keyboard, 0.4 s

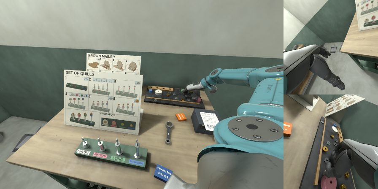R 328 459 576, 0 100 0, -81 0 58, 16, tips 17 25 107, 17 69 108, 6 43 74. L -465 308 37, 0 100 0, 72 0 -70, 96, tips 15 12 123, 21 -106 124, 4 -106 125. Base. Head -46 36. Camera 1309, 0 59 81, 100 0 0

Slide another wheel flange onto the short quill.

R> f4 x2 thumb 1 2 0 index 1 -2 0
